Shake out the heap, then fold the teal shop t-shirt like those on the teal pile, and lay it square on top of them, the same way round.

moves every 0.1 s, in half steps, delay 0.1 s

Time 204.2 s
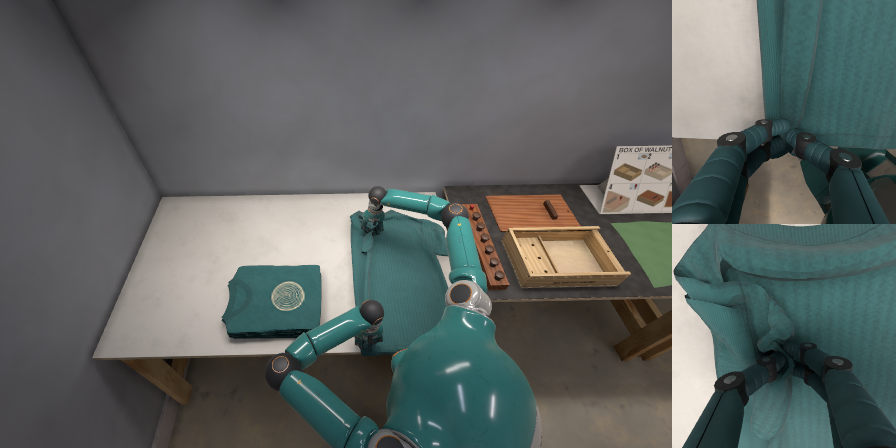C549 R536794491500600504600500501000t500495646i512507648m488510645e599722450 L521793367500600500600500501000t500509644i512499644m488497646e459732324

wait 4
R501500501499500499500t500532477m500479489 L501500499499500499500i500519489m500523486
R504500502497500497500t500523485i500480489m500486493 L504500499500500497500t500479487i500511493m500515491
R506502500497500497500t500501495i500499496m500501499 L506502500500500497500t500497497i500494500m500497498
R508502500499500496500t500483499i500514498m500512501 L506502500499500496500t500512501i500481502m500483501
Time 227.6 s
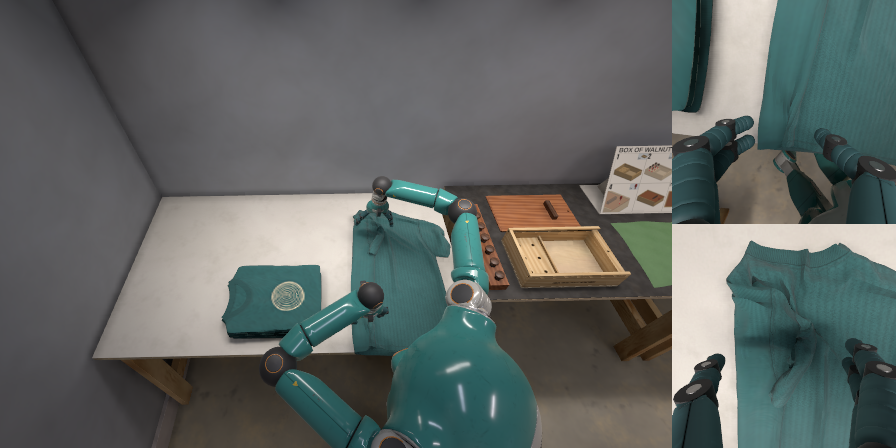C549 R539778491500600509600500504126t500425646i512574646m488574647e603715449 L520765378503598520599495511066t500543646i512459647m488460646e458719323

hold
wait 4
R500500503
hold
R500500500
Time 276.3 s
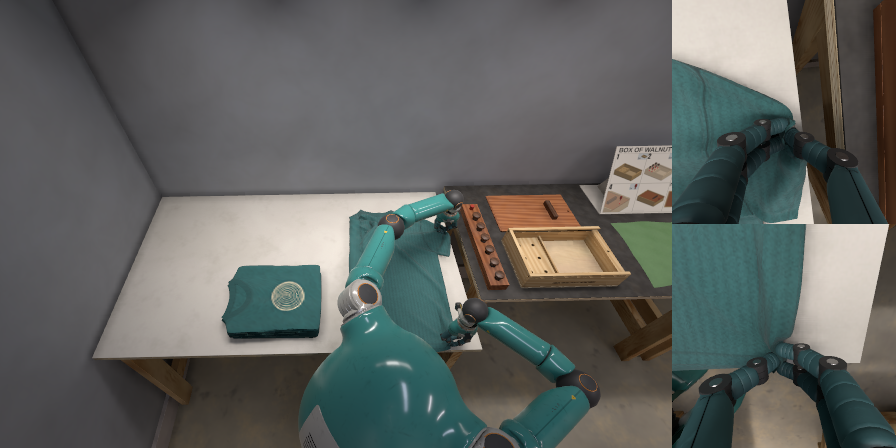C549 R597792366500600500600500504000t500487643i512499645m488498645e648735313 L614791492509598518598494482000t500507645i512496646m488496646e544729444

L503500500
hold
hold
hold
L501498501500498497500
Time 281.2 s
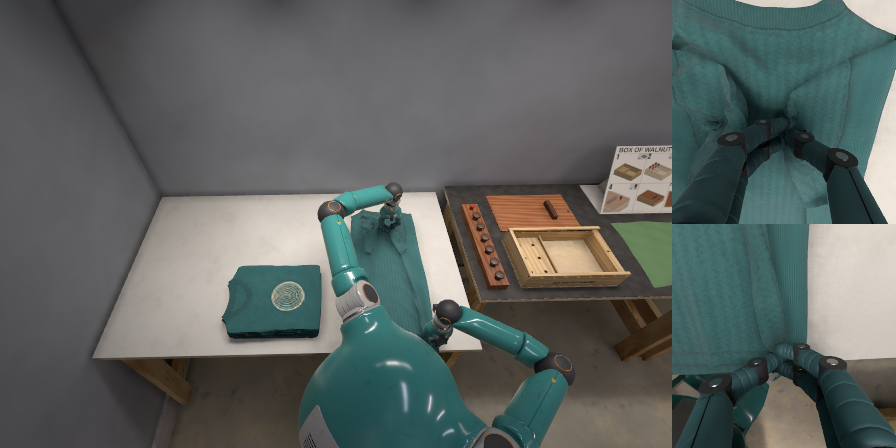C549 R577793366500600500600500500000t500487643i512499645m488498644e640737325 L552790493503600505600497501000t500507645i512496646m488496646e491715448

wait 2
R497500500 L497500500
R494500500500500503500 L493500501
R489500499501500504500 L487500501
R484502501501500504500 L482502500
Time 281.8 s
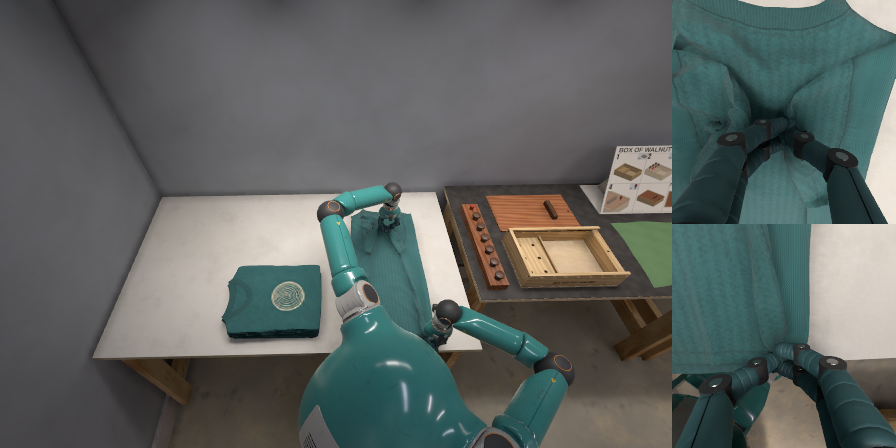C549 R576793366498600501600502500000t500487643i512499645m488498644e639737325 L551790494503600505600497500000t500507645i512496646m488496646e490715448

R482502500503500506500 L479502500
R482500500503500506500 L480504502
R482502498501500507500 L483506502
R482504498501500507500 L483508502
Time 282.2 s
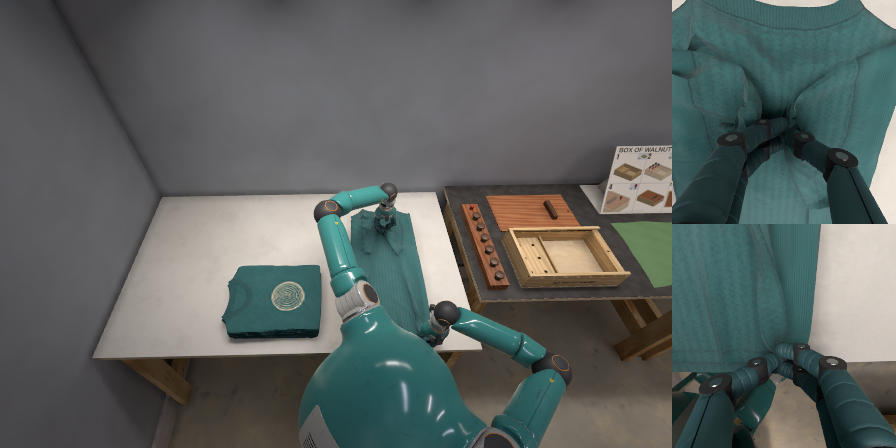C549 R572793366494600502600506500000t500487643i512499645m488498644e639739325 L547791494503600505600497500000t500507645i512496646m488496646e487713447

R486504499 L486508502
R492502500501498501500 L492504500
L497502500
R499502499
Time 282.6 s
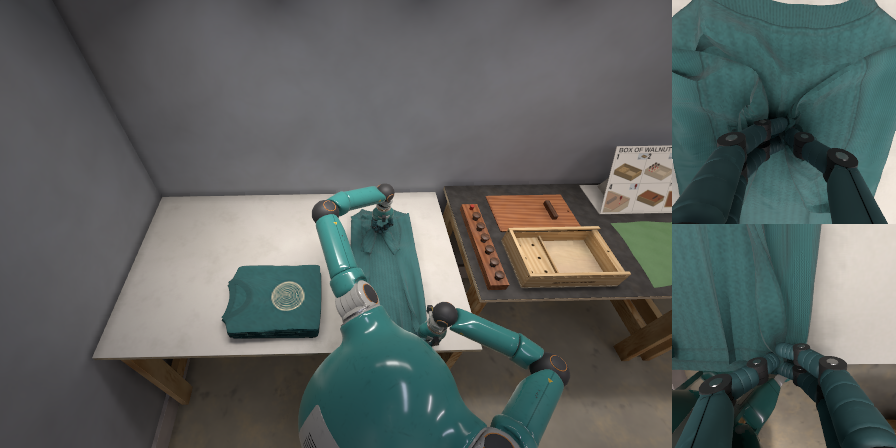C549 R570793365492600503600508501000t500487643i512499645m488498644e638740326 L545792494503600505600497500000t500507645i512496646m488496646e486713447

hold
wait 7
R504502502
R508502500
R513500499
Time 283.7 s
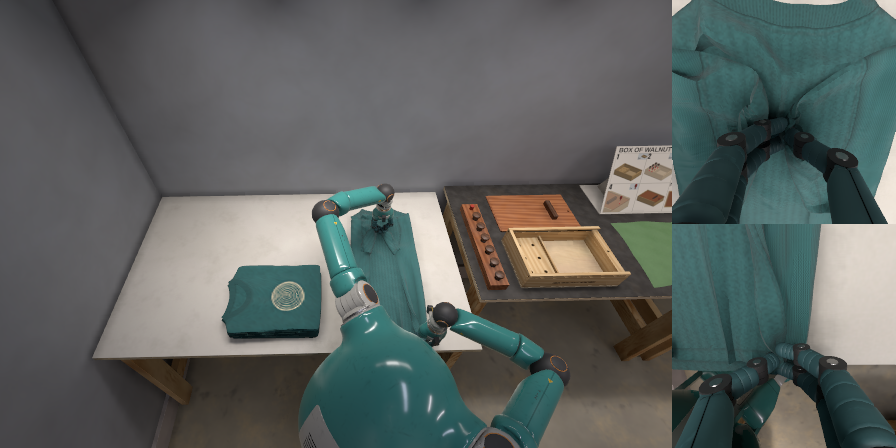C549 R571794366492600503600508501000t500487643i512499645m488498644e639740325 L545792494503600505600497500000t500507645i512496646m488496646e486713447

R516500499
R514500501
R511500501
hold
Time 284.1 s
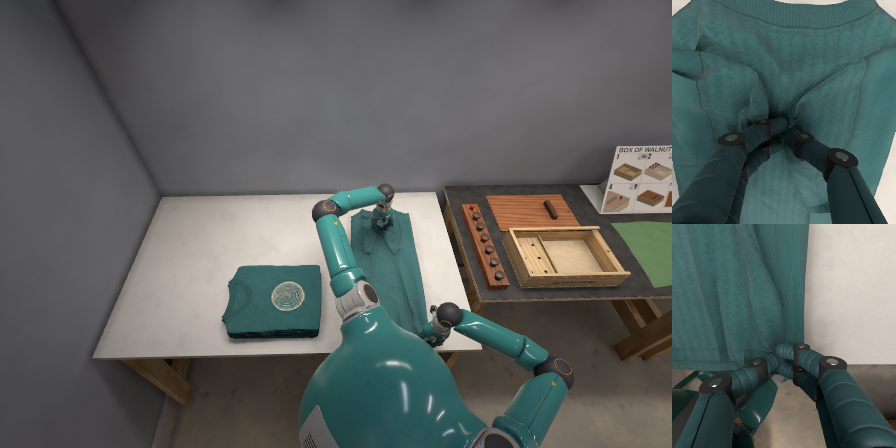C549 R574794365492600503600508501000t500487643i512499645m488498644e640740323 L545792494503600505600497500000t500507645i512496646m488496646e486713447

R503500500
hold
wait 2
R497500500500500503500t500523488i500483490m500484490 L497500500t500472482i500521488m500521488
R494500500t500511495i500498497m500499497 Lt500488492i500506495m500506495
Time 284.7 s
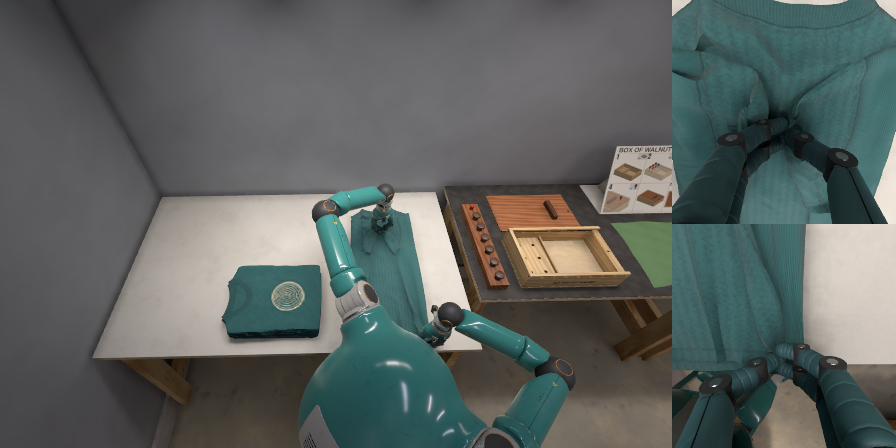C549 R574794365491600503600509501000t500487643i512499645m488498644e640740323 L545792494503600505600497500000t500507645i512496646m488496646e486713447

R494500500500500503500t500496501i500516501m500517501 L497500500t500508499i500488500m500489500
R494498500500500503500t500490502i500522502m500523502 L497500500t500516501i500482501m500483501
R494498500498500504500t500486503i500523502m500524502 L496500501t500518501i500481501m500481501
R494498500t500491502i500513501m500513501 L496498501t500511502i500488501m500489501
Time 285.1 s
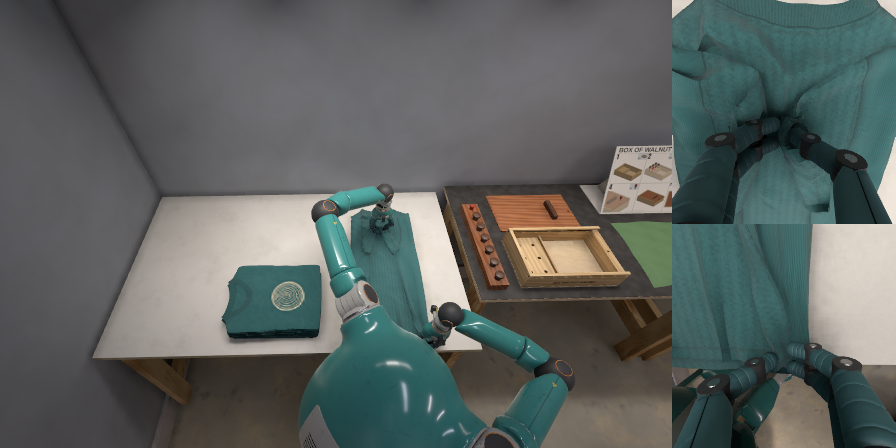C549 R573793365489599502599511501021t500480645i512518646m488518646e640740323 L544792494503600505600497500021t500520645i512482646m488482646e486713447

R494500503500500503500t500497501i500504501m500505501 Lt500503500i500496500m500496500
R493498501500500503500m500500501 L497498500
R494498500498500504500i500499500 Lt500499500i500501500
R494498500m500499500 L497500500
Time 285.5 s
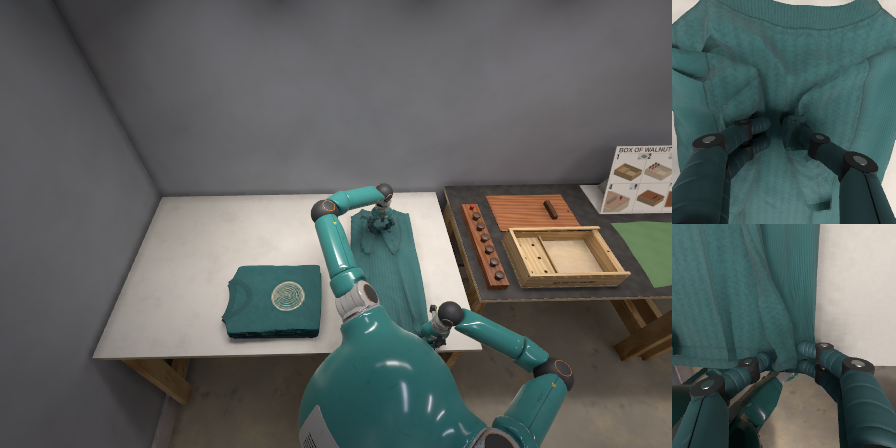C549 R571793365487599502599513501029t500476645i512522647m488523647e640741323 L543791494503600505600497501029t500523645i512477647m488478647e485712446

hold
hold
hold
R497496500 L497494500
R494492500500500503500 L494488500
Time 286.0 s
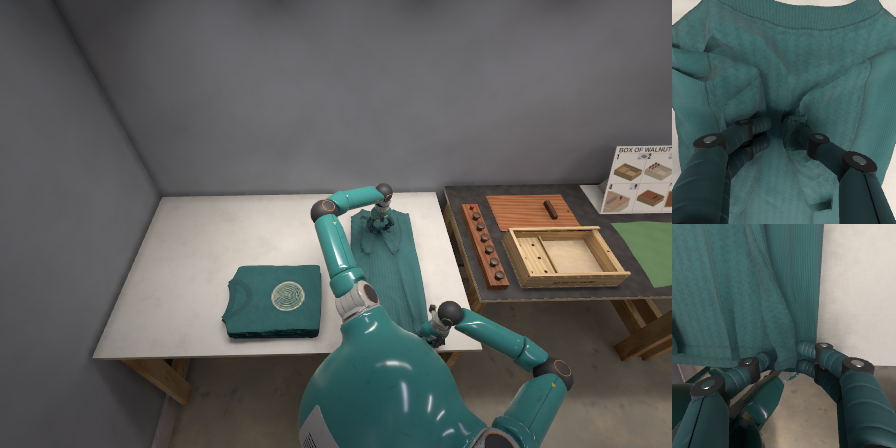C549 R571793365486599501599514501029t500477646i512522646m488522647e640741323 L543791494503600505600497500028t500523646i512478646m488478647e485712446

R486488499501500504500 L492484500
R480488499501500504500 L490482498
R474488502503500506500 L487482498501500499500
R472490501503500506500 L485484498
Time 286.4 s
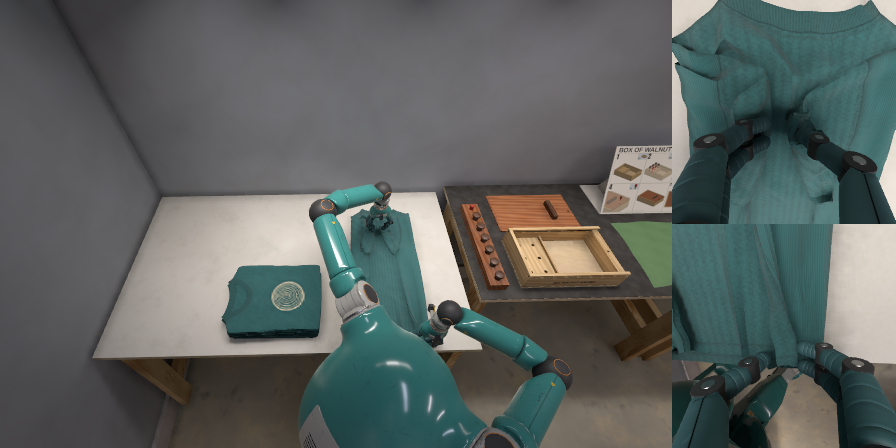C549 R567790365484599502599516501029t500477646i512522646m488522647e639741324 L541788494503600505600497500028t500523646i512478646m488478647e483709445

R474488502503500506500 L486482496504500499500
R481484503506500503500 L488476495506500500500
R487478506507502502500 L488472492506500500500
R490474507507502499500 L492472491506500500500
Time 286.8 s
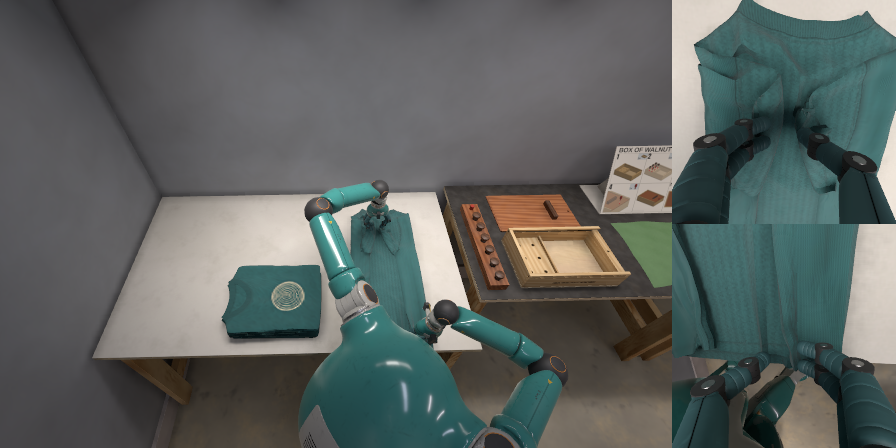C549 R563787366480598505598520501029t500477646i512522646m488522647e637740326 L538783493503600508600497500028t500523646i512478646m488478647e479705442

R493476507506500497500 L495474494
R497480506506500497500 L496480496503500500500
R498484504 L499484496503500500500
R500488503 L499488496
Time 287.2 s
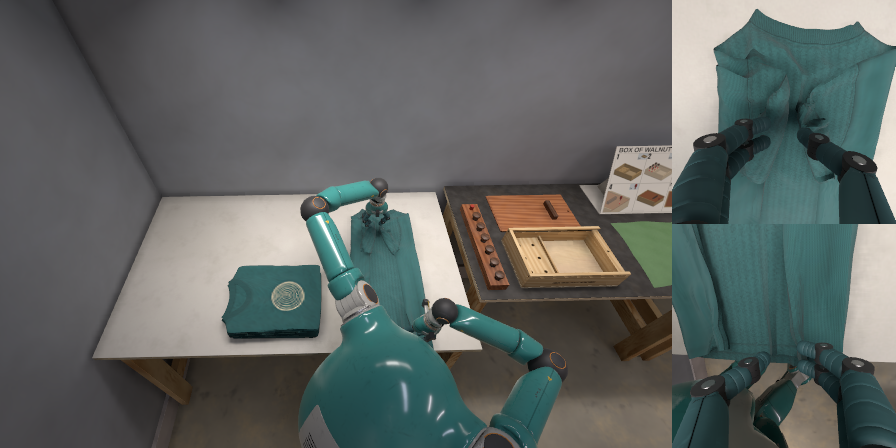C549 R561782368482598510598518501029t500477646i512522646m488522647e637737328 L537778492503599511600497500028t500523646i512478646m488478647e477702441

R500494503
hold
hold
hold
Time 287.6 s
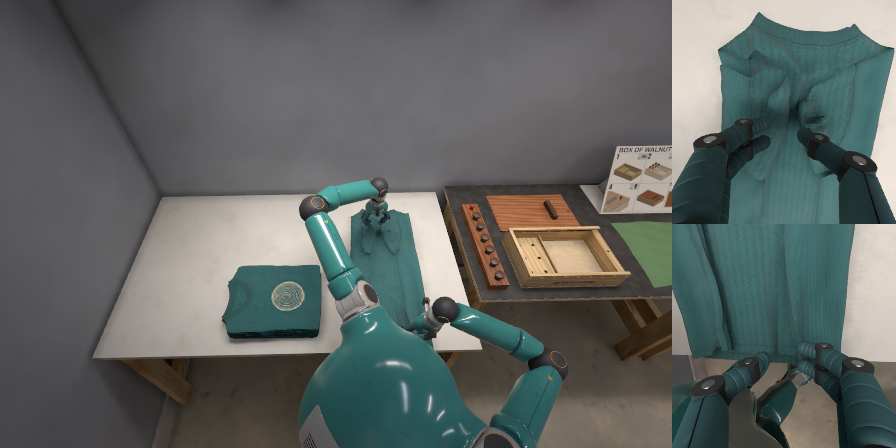C549 R561781368482598510598518501029t500477646i512522646m488522647e637737328 L537777491503599512600497500028t500523646i512478646m488478647e477701440

R510492502502500496500 L508484490503500500500
R524484503502502493500 L515468478507502499500
R538478503502504490500 L524452467509502498500
R551474505502504487500 L533442456511502498500
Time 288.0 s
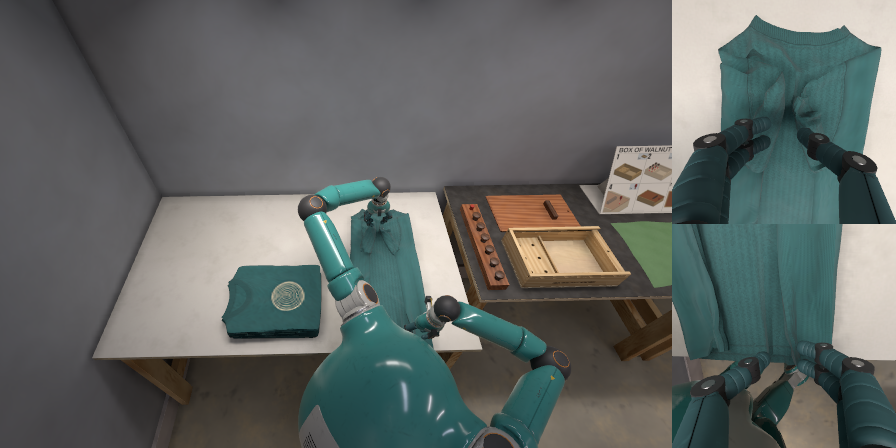C549 R566778369486598511599514500029t500477646i512522646m488522647e638733327 L540771487504599516600496499028t500523646i512478646m488478647e476699439

R566468508504506486500 L544438447513504496500
R580466508502508485500 L551444440513506496500
R589468509501508486500 L557454438510506496500
R593468510501508486500 L561462437506508495500
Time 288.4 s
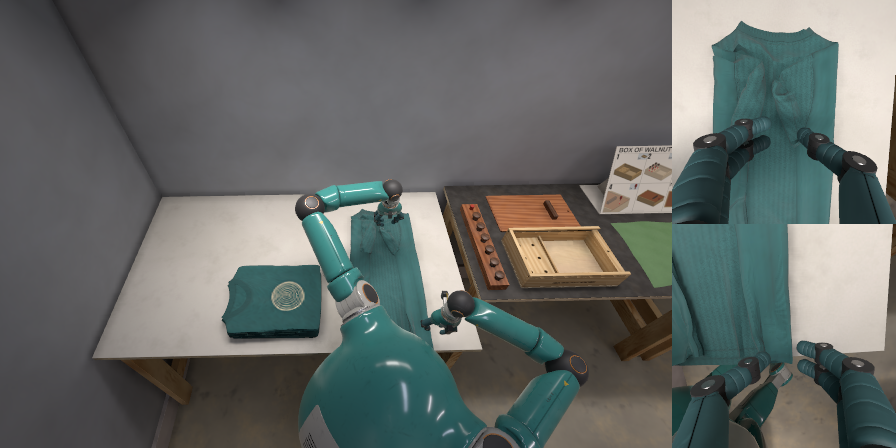C549 R583772370497599513600503495029t500477646i512522646m488522647e644726321 L551759475507597525600494495028t500523646i512478646m488478647e475697438

R594472509502510487500 L563468438503508494500
R596474508502510487500 L564474440504506496500
R597478506502510487500 L565478441506506495500e544526528
R596480508502510487500 L565484444503508494500
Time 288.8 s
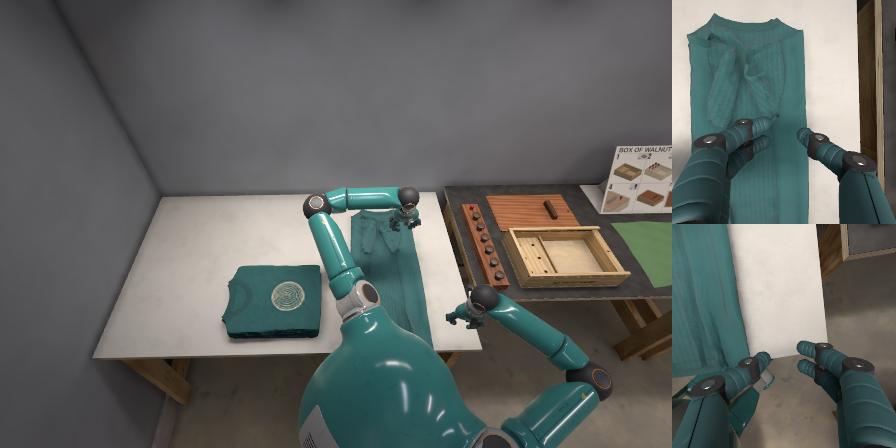C549 R604766372508599514599494488029t500477646i512522646m488522647e650721311 L565753462513595528599490490028t500523646i512478646m488478647e483702443

R586484506501508489500 L559488449503506494500
R572488505500506492500 L550494457503504497500
R554492503500506494500 L537496469503504497500
R540494502500504494500 L527500479
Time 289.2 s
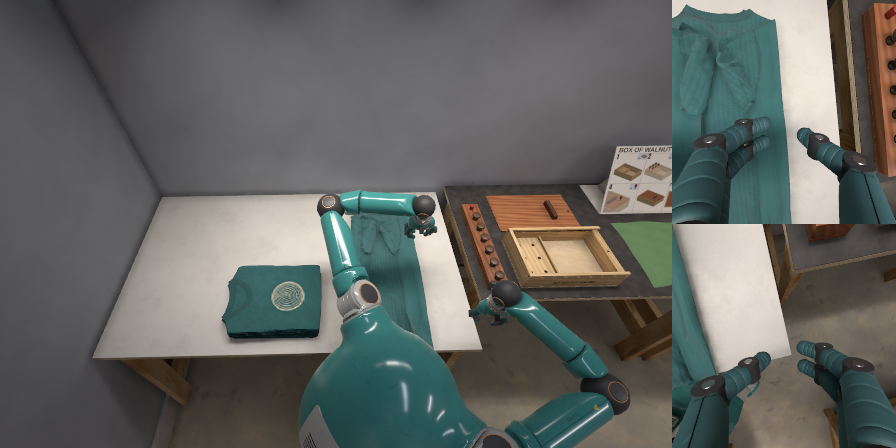C549 R620763373514598513598488483029t500477646i512522646m488522647e653718305 L576751453516594530598488486028t500523646i512478646m488478647e493707447

R520498501 L513500488
R506500500
hold
hold
hold
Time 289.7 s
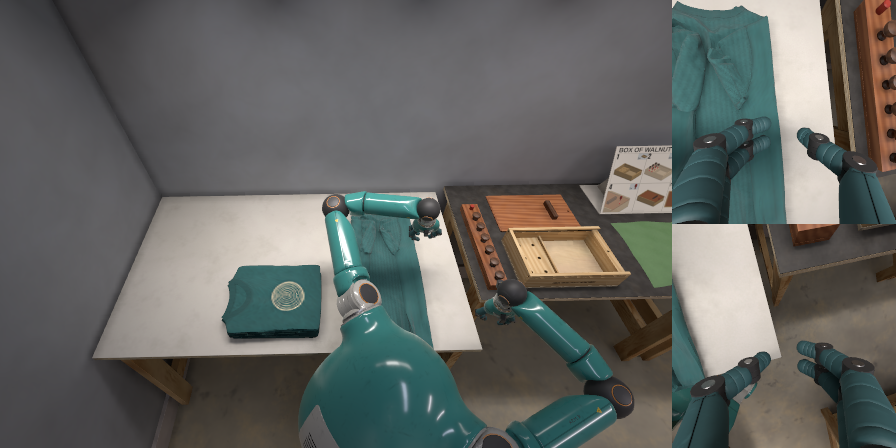C549 R623763373516598513597486482029t500477646i512522646m488522647e653718304 L577751451517594530598487485028t500523646i512478646m488478647e495708448

B497498505
B492494514
B486488525
B481483534
B476479543
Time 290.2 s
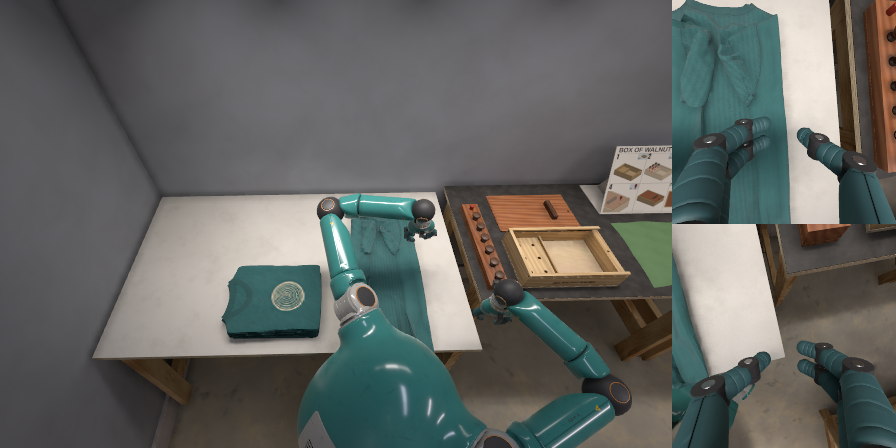C549 R618763373515598514598486487029t500477646i512522646m488522647e652718306 L569751449515594530599487490028t500523646i512478646m488478647e484708439

B472475552
B468472560
B465468566
B462465571
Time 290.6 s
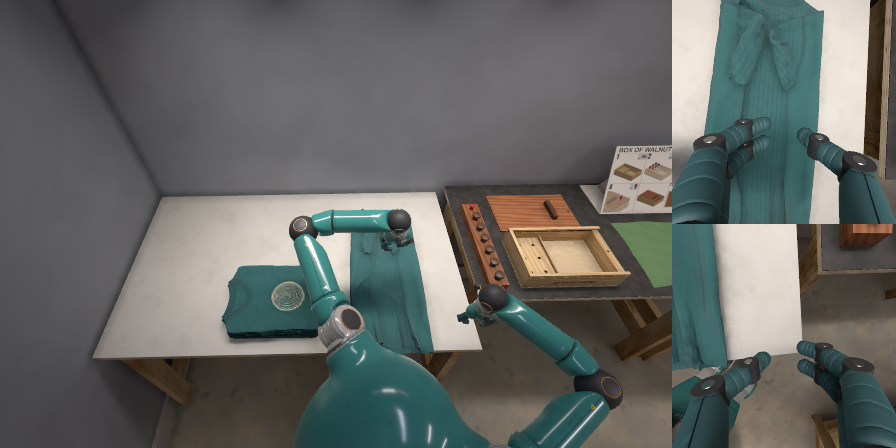C549 R603763370513598516599486503029t500477646i512522646m488522647e647718310 L542751437510594533599487506028t500523646i512478646m488478647e459708412

B459462576
B458461579
B457460581
B457460581
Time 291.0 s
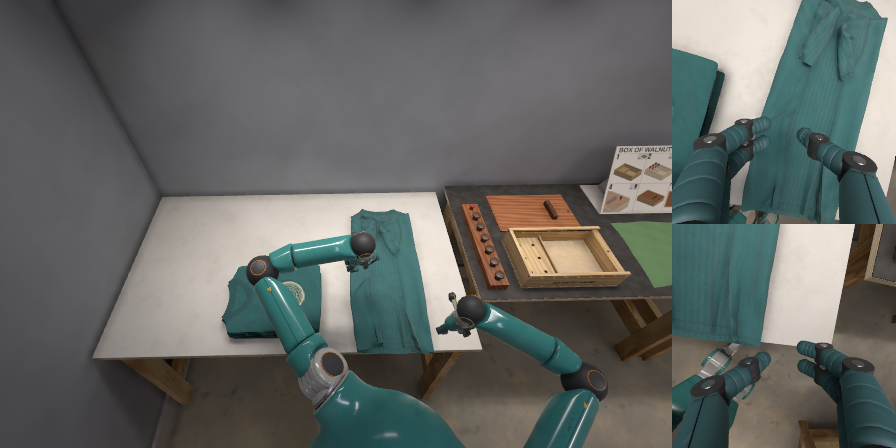C549 R583763362509598519596486526029t500477646i512522646m488522647e640718313 L509751413503594534595487529028t500523646i512478646m488478647e433708368

B458461579
B460462577
B461463575
B463466570
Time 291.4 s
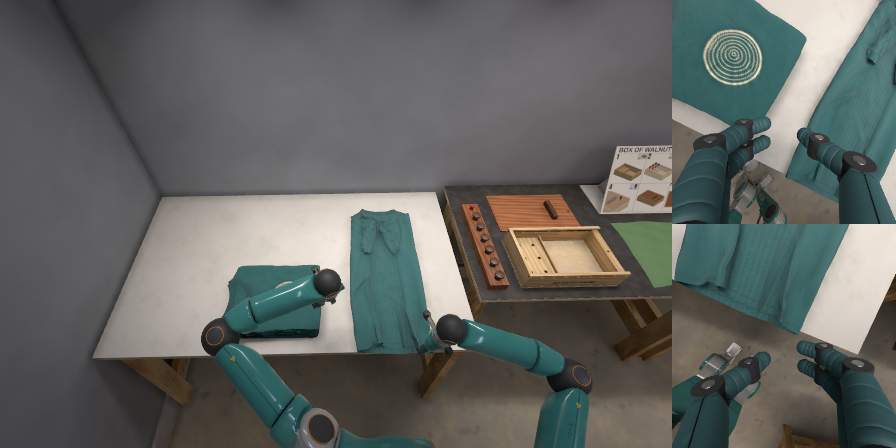C549 R566763349504598520587486548029t500477646i512522646m488522647e632718315 L481751381494594534585487550028t500523646i512478646m488478647e418708321

L501500501 B466469564
B469473557
B473477549
B478481540
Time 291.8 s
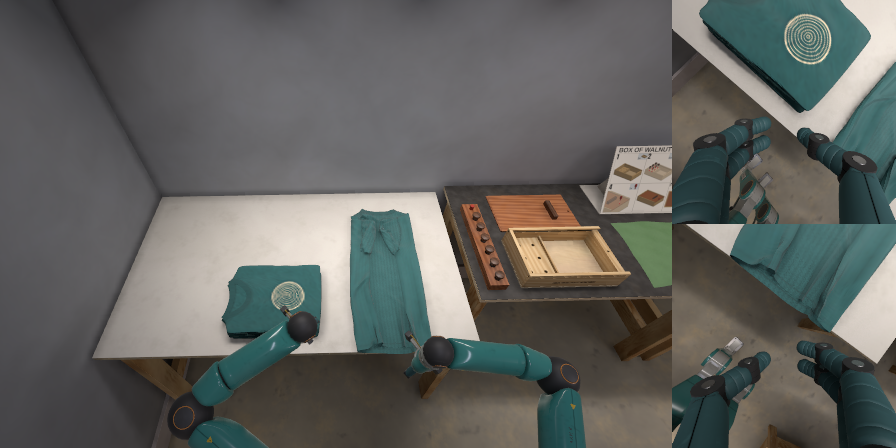C549 R554763336500598521576486563029t500477646i512522646m488522647e626718315 L465750352488594532575487565028t500523646i512478646m488478647e414708283

B483485532
B489490521
B494495511
hold
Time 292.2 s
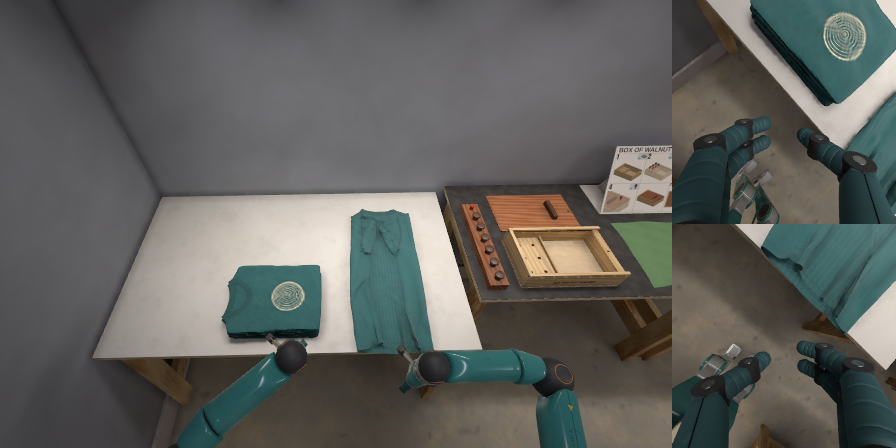C549 R550763329498598521571486569029t500477646i512522646m488522647e624718315 L460750338485594531569487571028t500523646i512478646m488478647e415708269

hold
hold
hold
hold
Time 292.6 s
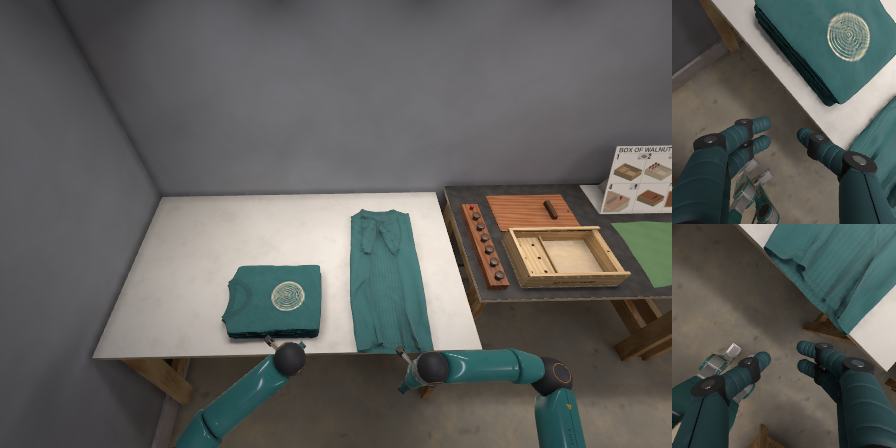C549 R550763330498598521571486570029t500477646i512522646m488522647e624718315 L459751338485594531569487572028t500523646i512478646m488478647e415708269

R506502503503496497500t500492500i500509500m500508500 L514504501503496497500t500509500i500491500m500492500
R512506508507490493500t500483500i500517500m500517500 L532510503507490493500t500517500i500483500m500483500
R519512512510484491500t500477500i500524500m500523500 L551516505512486492500t500523500i500476500m500477500
R525516515513480488500i500518500 L562520509515482489500i500482500m500482500
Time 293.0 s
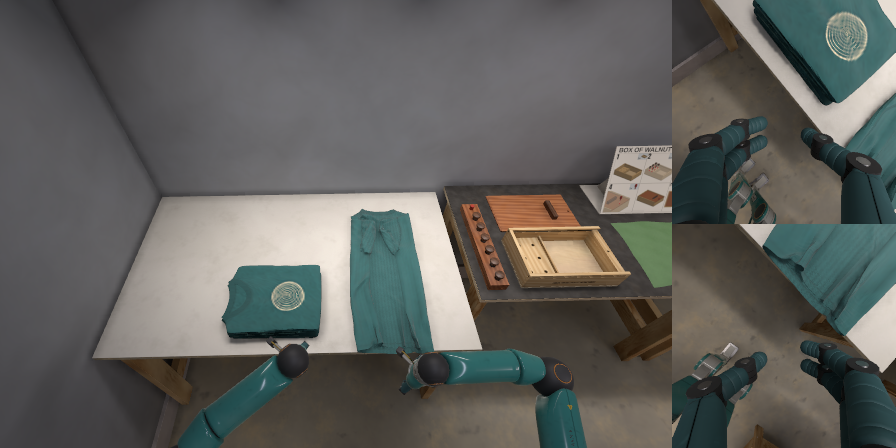C549 R552764331500597524566482572050t500466646i512533647m488533647e625718315 L464752338487593534565483574050t500534646i512467647m488467647e416710272

R527520518515478487500 L569526511516478488500t500510500
R527522524518476487500 L572532514518476487500
R527526527518476487500 L571536516519476488500
R528528528516476485500 L570538518520476487500
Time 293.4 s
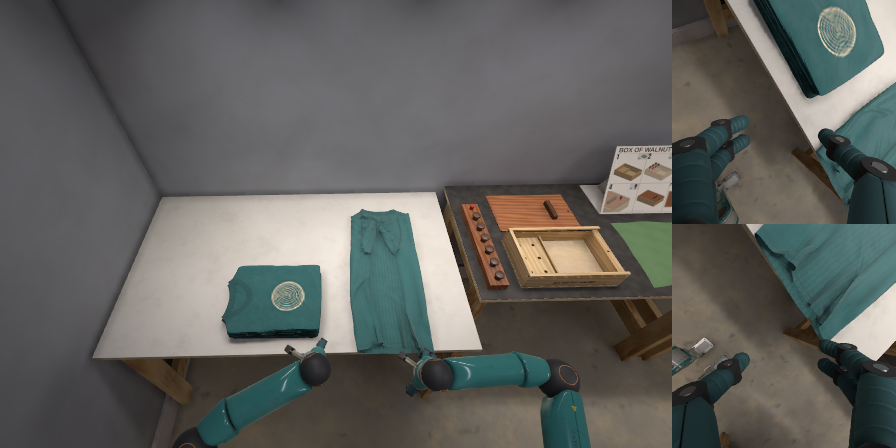C549 R558768335504593536551467580077t500453646i512546647m488546647e629718314 L479758341488589543550468580077t500547646i512453647m488454647e421717283

R528530531518476484500m500501500 L570542521519476485500
R528532531518476487500 L565544522519478485500
R527536533518476487500 L565550525518480484500
R528538537519476488500 L567554526518482481500e542550538
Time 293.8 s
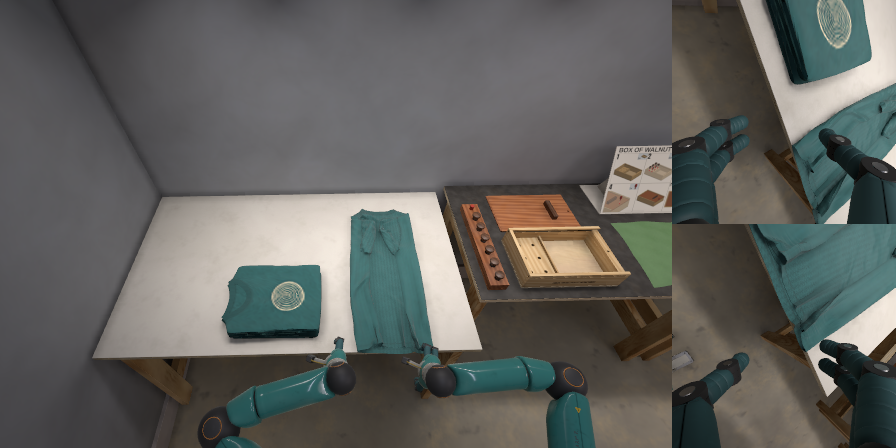C549 R564775342507588548532453582077t500452646i512547647m488547647e634721312 L494767346489584554532452582077t500548646i512453647m488453647e430728294

R526540541520478490500 L562558530517486480500
R526542544519480491500 L556560533517488480500
R525546545519480491500 L553566535517488480500
R523546546519482491500 L549566536515490481500
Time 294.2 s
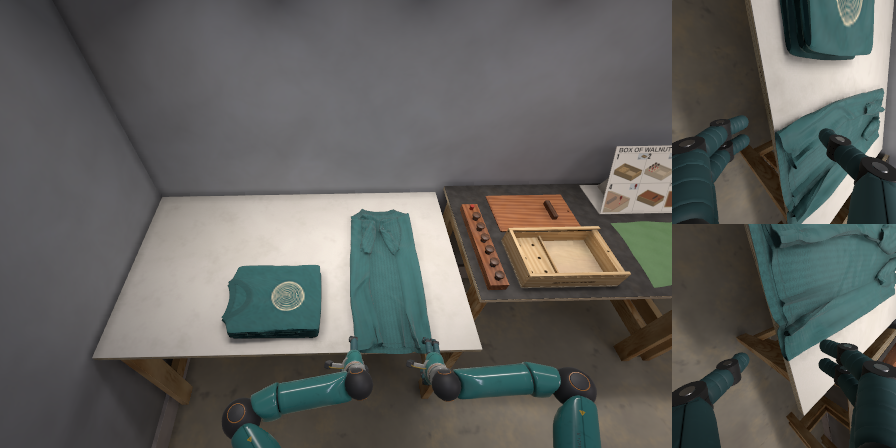C549 R569784351504580560514440578077t500452646i512547647m488547647e640725309 L507780353494578562515439578077t500548646i512453647m488453647e439741299

R521544541516484494500 L542562532512492484500
R518536535514486495500 L534552529512492486500
R513528526510490496500 L524540521509494489500
R507520520506492497500 L518528516506496492500
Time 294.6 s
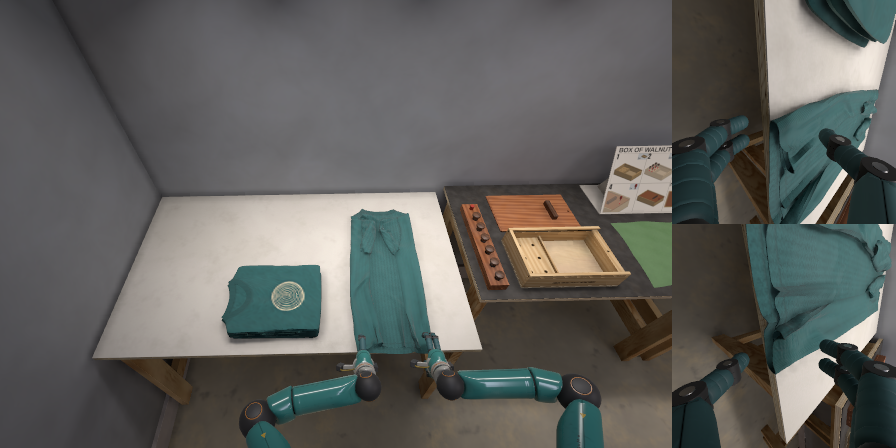C549 R573792360501572569502431572077t500452646i512547647m488547647e644730307 L516792359499572569502431572077t500548646i512453647m488453647e445751300

R504510510 L508514509
L503504503501500499500
hold
hold
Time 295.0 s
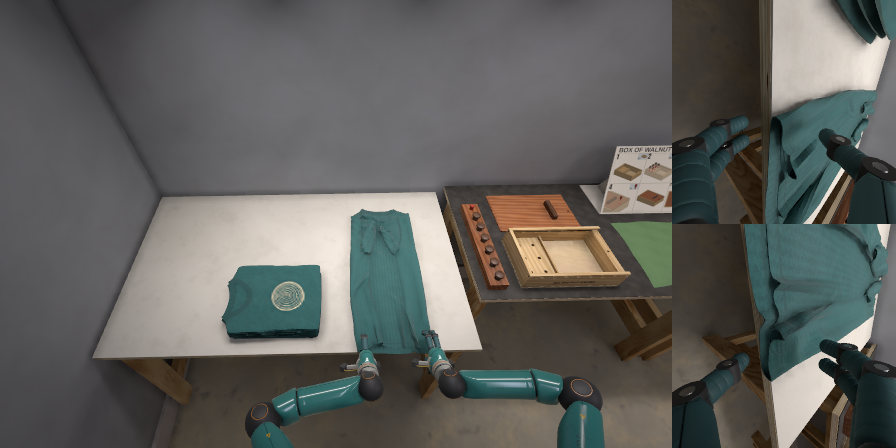C549 R574794361499571570500430571077t500452646i512547647m488547647e644730307 L518795361500571571500429571077t500548646i512453647m488453647e446753300

hold
R500500500501500499500
R500502500 L500504500
R500508500500500500500 L500508500
R501516501 L500514500
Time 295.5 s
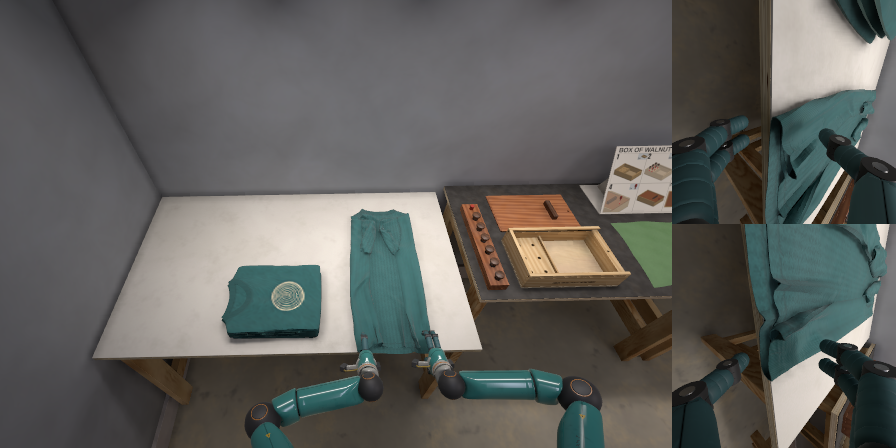C549 R574795361500570571499429570077t500452646i512547647m488547647e644731307 L518795361500571571500429571077t500548646i512453647m488453647e446754299

R504522502 L501520501
R504526502 L501524501
R506528503 L501524501
R504524502 L501520501
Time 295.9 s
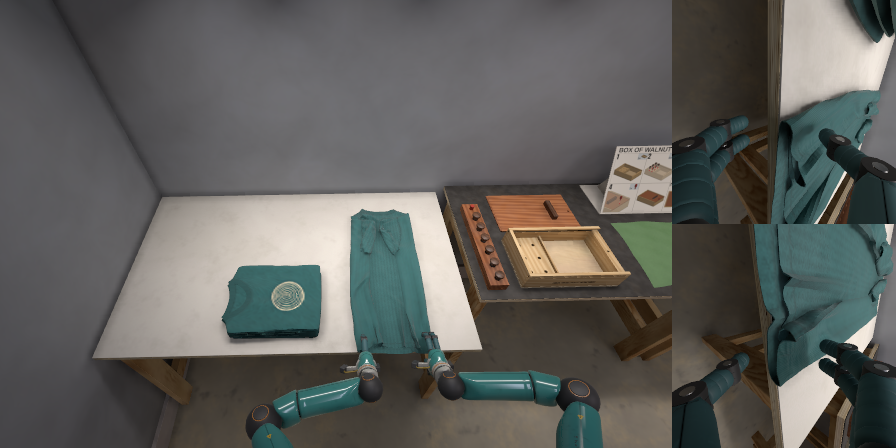C549 R575799362500571571499429571077t500452646i512547647m488547647e644734307 L518799361500571571500429571077t500548646i512453647m488453647e446756299

R504516502 L501514501
R501508501 L499508501e499496501
hold
hold
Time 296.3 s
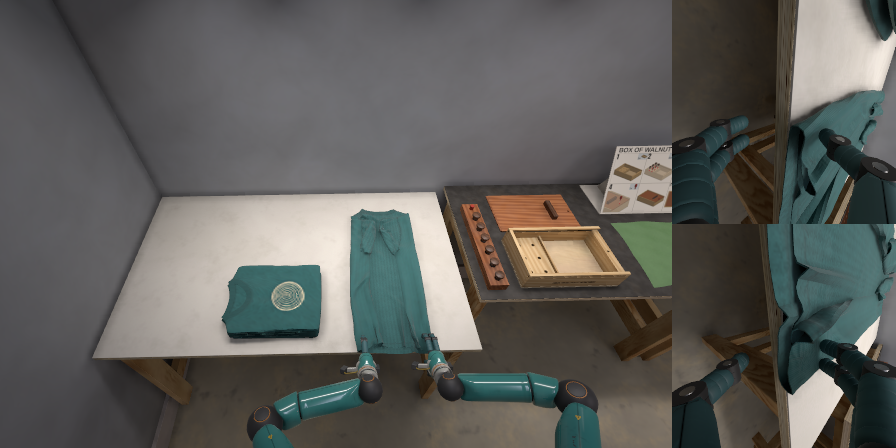C549 R575803362500571571499429571077t500452646i512547647m488547647e644735306 L518802362500571571500429571077t500548646i512453647m488453647e446756299

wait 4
R501498501
hold
hold
hold
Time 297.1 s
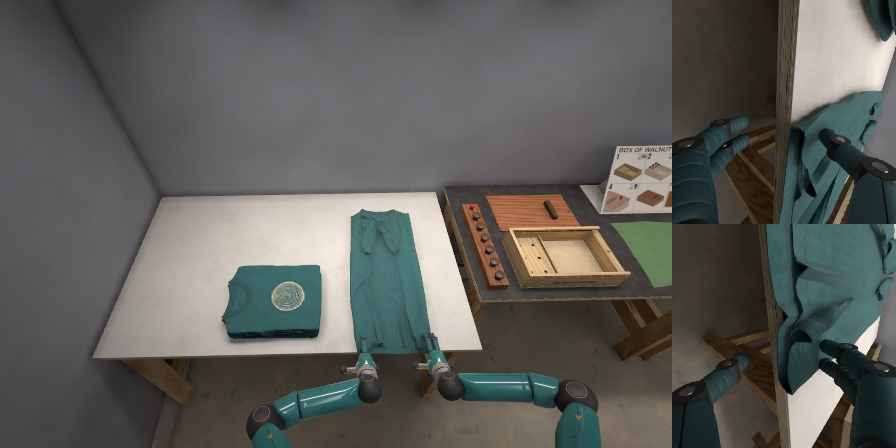C549 R576802362500571571499429571077t500452646i512547647m488547647e644735306 L518802362500571571500429571077t500548646i512453647m488453647e446756299

R499502501 L500502500
R500504500 L500504500
R499504499 L501504499
R500502500
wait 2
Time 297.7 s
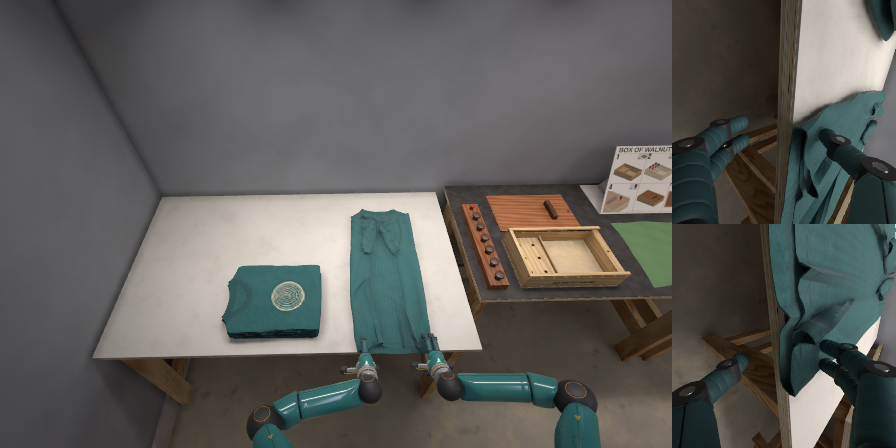C549 R575803362500571571499429571077t500452646i512547647m488547647e644735306 L518803361500571571500429571077t500548646i512453647m488453647e446756299

R500502500 L500504500
R500504500 L499506501
R500504500
hold
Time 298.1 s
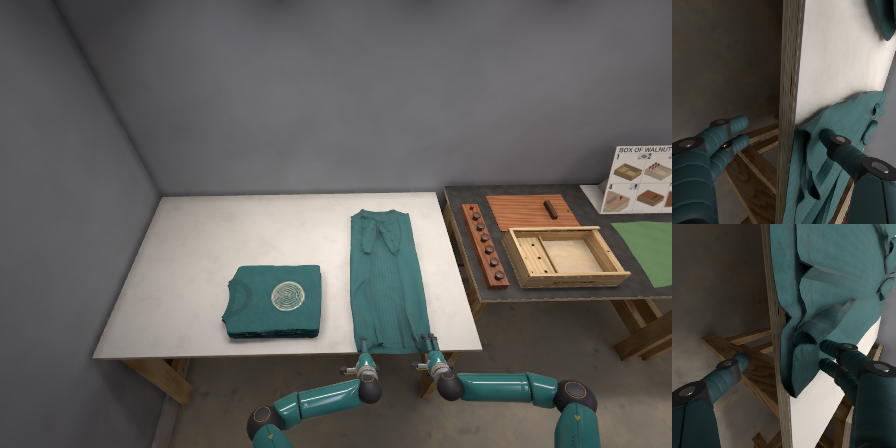C549 R575803362500571571499429571078t500452646i512547647m488547647e644736306 L518803362500571571500429571078t500548646i512453647m488453647e446757298

hold
L500502500
L500504500
Lt500500499
hold
L500502500
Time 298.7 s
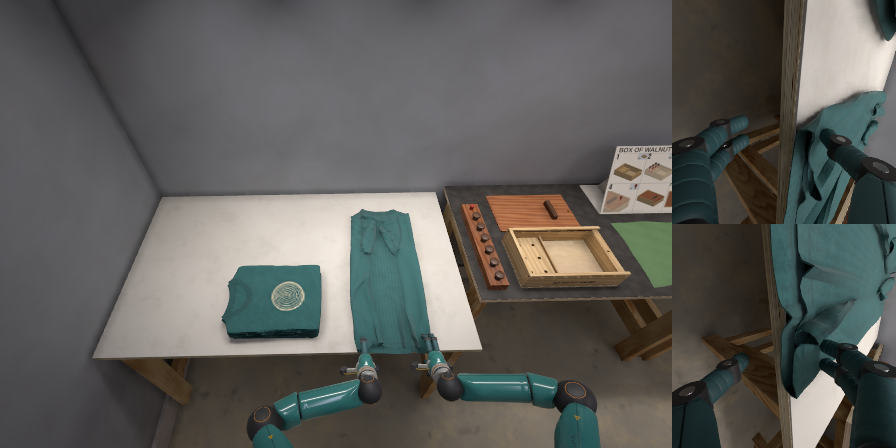C549 R575804362500571571499429571078t500452646i512547647m488547647e644736306 L518804362500571571500429571078t500549645i512453647m488453647e446757298

hold
Rm500499499
R500502497 L501502499t500499501
R500502494 L500502494
R501502489 L501502489
R499502484 L499502484
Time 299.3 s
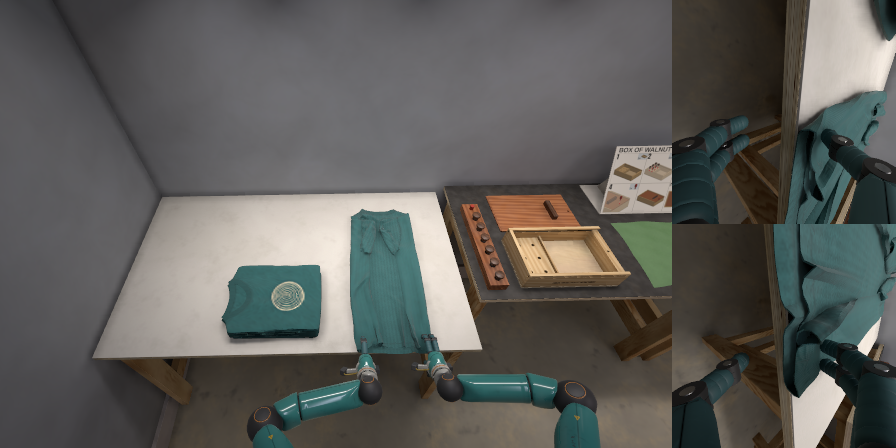C549 R575804361500571571499429571077t500452646i512547647m488547646e644736306 L518804361500571571500429571080t500550645i512453647m488453647e446757298

R501502480m500499501 L500502482t500497500
R501502477m500500501 L500500479t500496500
R501500477 L500500476
R500500479 L500502476t500496500
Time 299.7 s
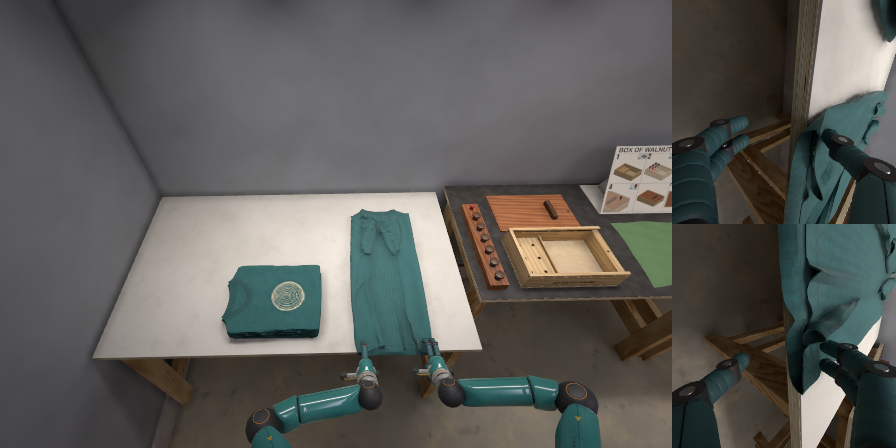C549 R575804357500571571499429571078t500452646i512547647m488547647e645737306 L518804357500571571500429571080t500550646i512453647m488453647e445758297

R501500480 L500502479t500496500
R501502483 L501502483t500495500
R499500490
L502502496t500495500
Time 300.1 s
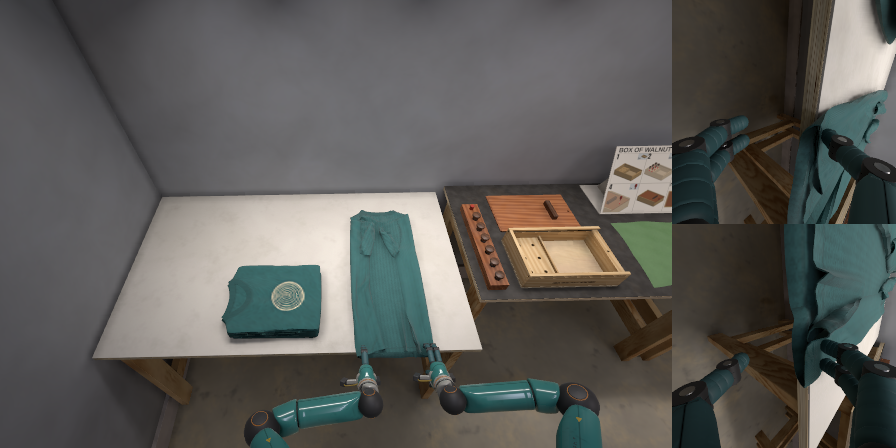C549 R576804353500571571500429571078t500452646i512547647m488547647e646737305 L518804353500571571500429571079t500549645i512453647m488453647e445759296

hold
Lt500495500
L500502500t500494500
hold
hold
hold
Lt500494500
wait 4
Lt500494500
hold
hold
Ri500499500 Li500501500m500501500
Rt500504500i500495500m500495500 L501500501t500498500i500505500m500505500
R500496503 L500498503t500499500
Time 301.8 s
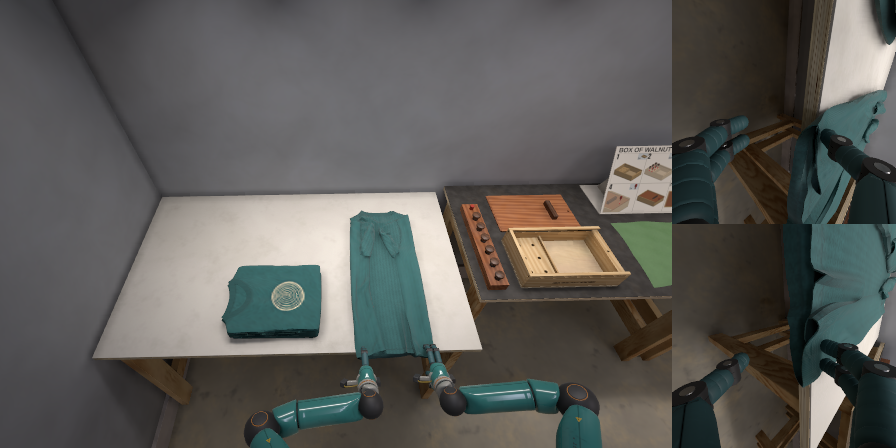C549 R575804353500571571500429571076t500453646i512546647m488547647e645737305 L518804352500571571500429571077t500548645i512454647m488454647e445759296

Rt500504500i500495500 L500496503i500505500m500505500
R500496503t500504500i500495500m500495500 L501496504i500505500m500505500
R500494506t500504500i500495500m500495500 L501494504i500505500m500505500
R500494506t500504500i500495500m500495500 L501494504i500505500m500505500
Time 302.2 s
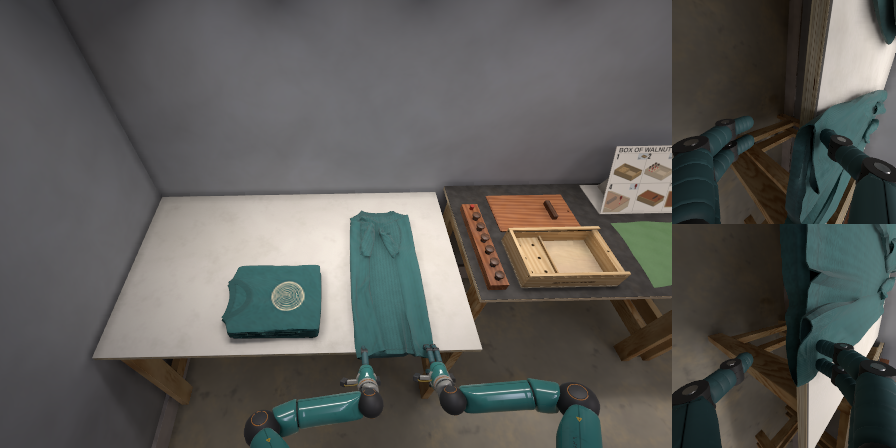C549 R575803354500571571500429571066t500458646i512541647m488541647e646736305 L518803353500571571500429571071t500548645i512460647m488461647e445759296

R500496503t500505500i500495500m500495500 L500494506i500505500m500505500
R500496503t500505500i500495500m500495500 L500496506i500505500m500505500
R500494503t500505500i500495500m500495500 L500496503i500505500m500505500
R500494503t500505500i500495500m500495500 L500496503i500505500m500505500
